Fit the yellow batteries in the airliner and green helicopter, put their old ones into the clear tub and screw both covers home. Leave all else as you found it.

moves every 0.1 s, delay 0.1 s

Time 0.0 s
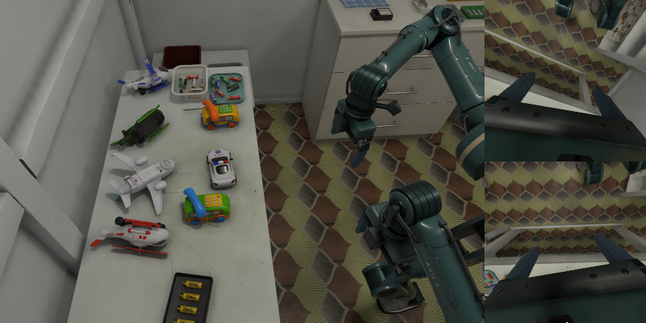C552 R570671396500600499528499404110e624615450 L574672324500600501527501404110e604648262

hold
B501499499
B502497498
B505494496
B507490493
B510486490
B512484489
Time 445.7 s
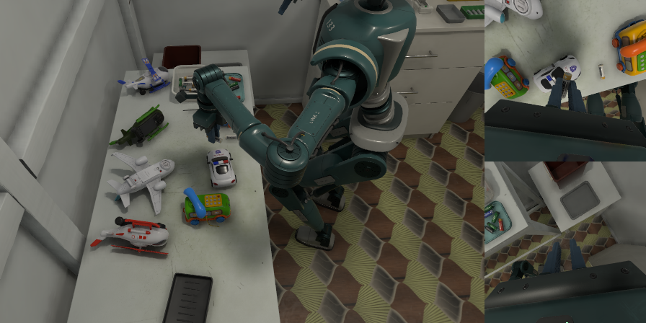C552 R539675580459591509520500598018e629636606 L480687422501600499552500585013e522638360

L481500559501522500500e454499543
L481500559500522500500e458500548
L481500559500522501500e463500551
L481500559501522501500e469500553
L481500559501522501500e476498554
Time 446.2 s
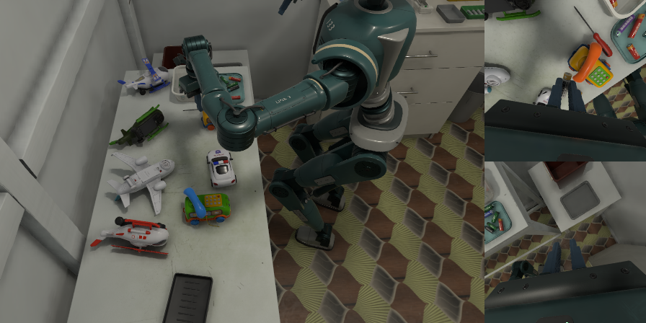C552 R539675580459591509520500598018e629636606 L469687455501600499583500556013e497637386

L481499559501522501500
L480500559500522501500
L481505556500520501500
L483511551501516501500
L486520539501510501500
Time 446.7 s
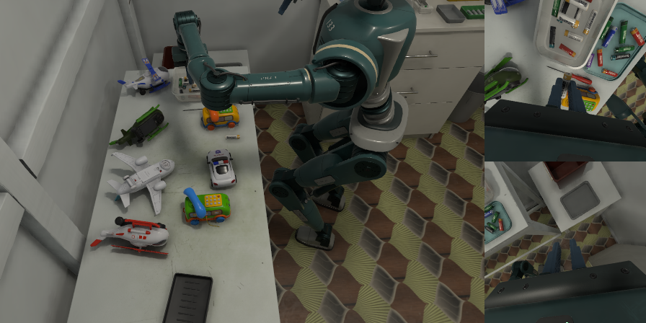C552 R539675580459591509520500598018e629636606 L459688488501600499598500517013e486637418

L490525526500505501500
L494521512
L497515503
L499507499501500500500
hold
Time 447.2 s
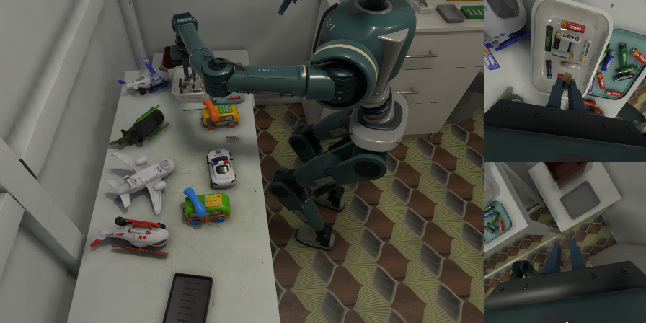C552 R539675580459591509520500598018e629636606 L454698501500600500600500507013e486642433

L499500500
hold
hold
L500503500
L500506500
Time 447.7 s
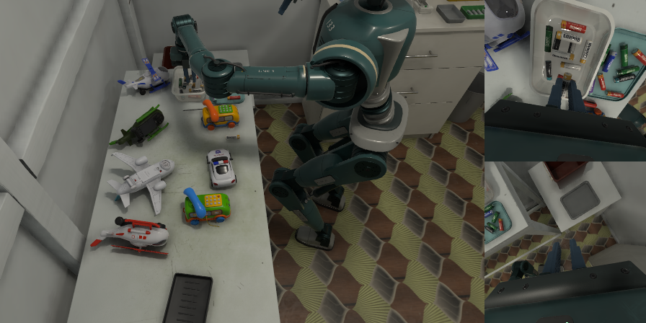C552 R539675580459591509520500598018e629636606 L454699501500600500600500507013e486642432

L500511500
L500516500
L500519500
L500518500
L500513500
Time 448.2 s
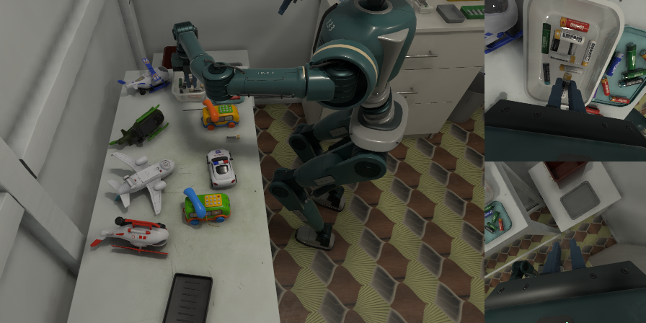C552 R539675580459591509520500598018e629636606 L454707501500600500600500507013e487646433

L500509500
L500505500499500500500
hold
hold
hold
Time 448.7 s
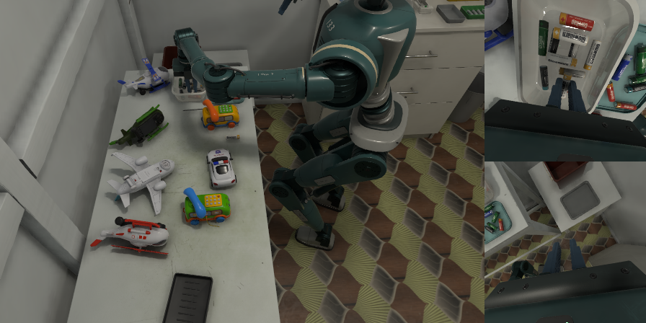C552 R539675580459591509520500598018e629636606 L454710501500600499600500507013e487647434

L500500499
L500502500
L500503500
L500504500
L500504500
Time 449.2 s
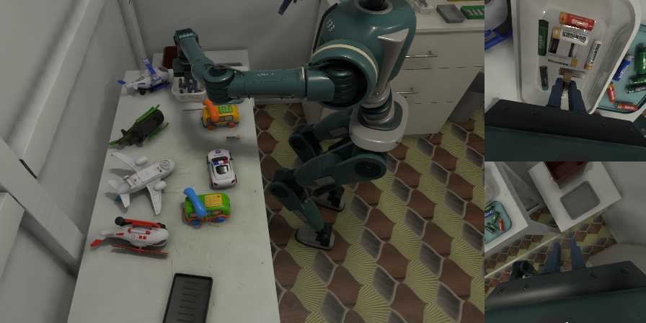C552 R539675580459591509520500598018e629636606 L454711501500600499600500507013e487648434

L500500500
hold
hold
hold
hold
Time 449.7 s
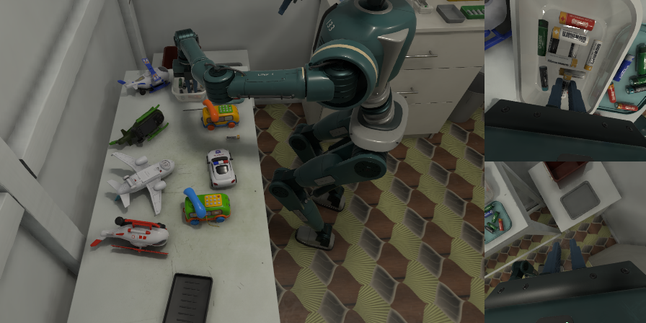C552 R539675580459591509520500598018e629636606 L454711501500600499600500507013e487648434

hold
L500500500500500500515
L500500500501500500508
hold
hold
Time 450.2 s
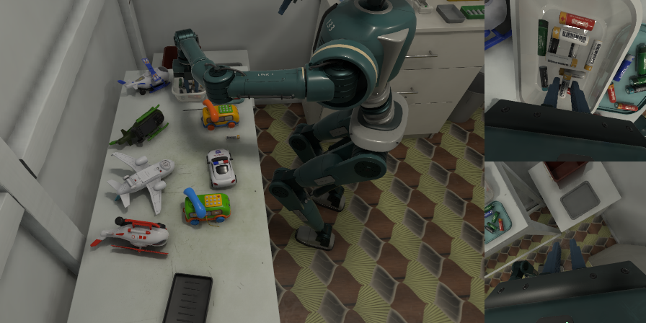C552 R539675580459591509520500598018e629636606 L454711501500600500600500507021e487648433

hold
hold
L500498500
L500494500499500500500
L500485500
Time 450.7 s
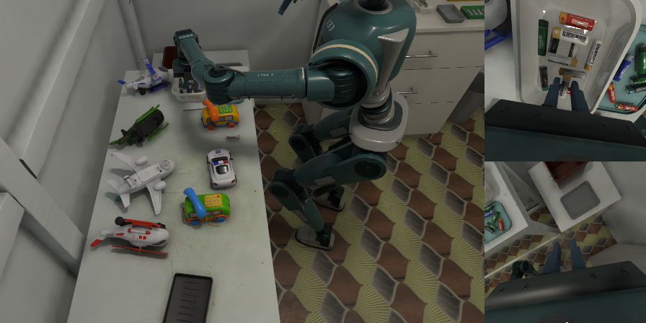C552 R539675580459591509520500598018e629636606 L454710501500600500600500507021e487647433

L501475500
L502465497500499500500
L505460492500498500500
L513464483500492500500
L521471473499484500500
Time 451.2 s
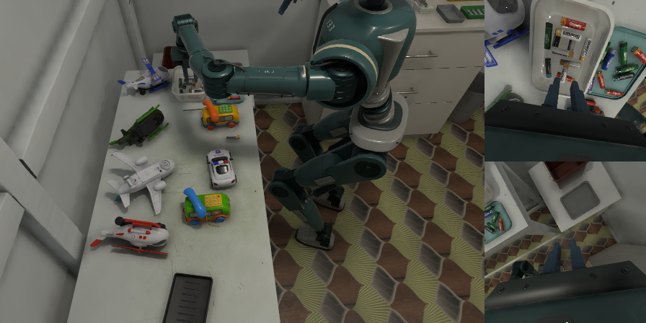C552 R539675580459591509520500598018e629636606 L456693498500600500599500510021e486639427

L527482463500474500500
L532493457500464499500
L535499453500458499500
L536500453500456499503
L536500453500455499500
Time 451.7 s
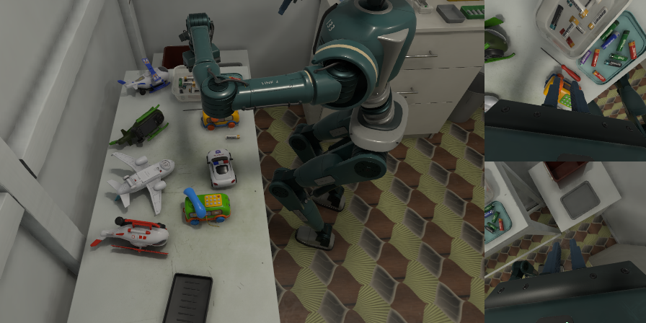C552 R539675580459591509520500598018e629636606 L473687476499600500575501566022e490638400

L536501453500455499503
L535504454500457499500
L533508456500461498500e527498456
L529518462500469498500e529502461
L523528470500479499500
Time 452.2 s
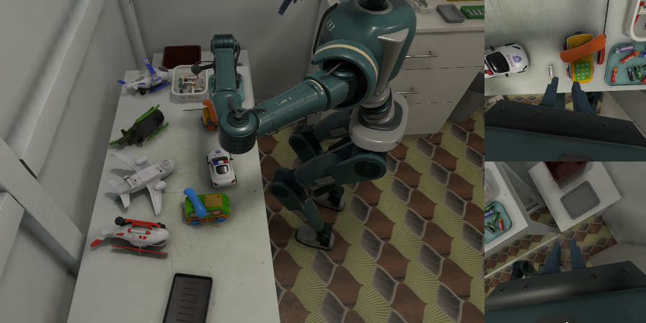C552 R539675580459591509520500598018e629636606 L492689451500600500506500600027e505638375

L516534479499490499500
L509534487499497500500
L504525494
L502514498
L500506500
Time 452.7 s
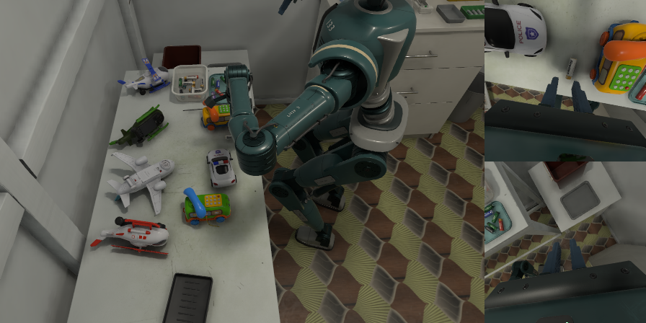C552 R539675580459591509520500598018e629636606 L498705443500600500492500600027e511643369

L500502500
hold
hold
L496505500500498500500
L492510501500496500500
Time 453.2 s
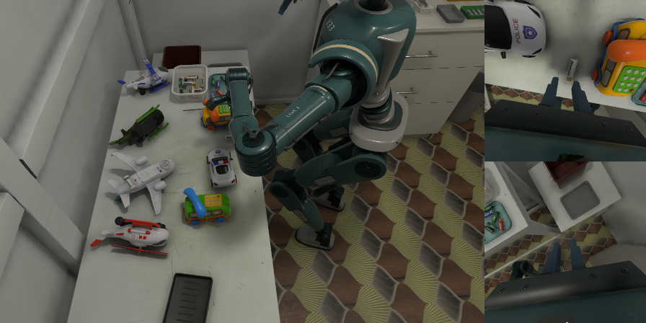C552 R539675580459591509520500598018e629636606 L498706443500600500492500600027e511643370

L491515501500495500500
L491518501501494500500
L494515500
L498510500500499500500
L500507500
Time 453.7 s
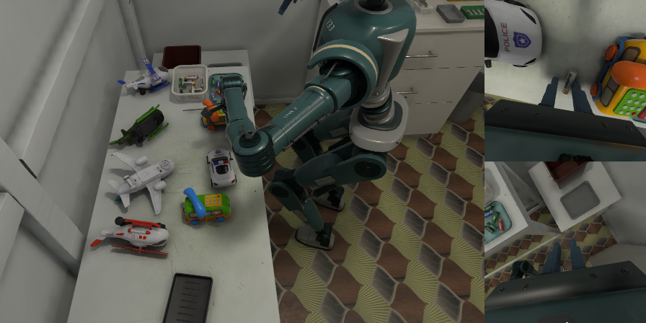C552 R539675580459591509520500598018e629636606 L494714444500600500484500599027e509646371

hold
L500500500
L500500500500500500494
hold
L500500500500500500494
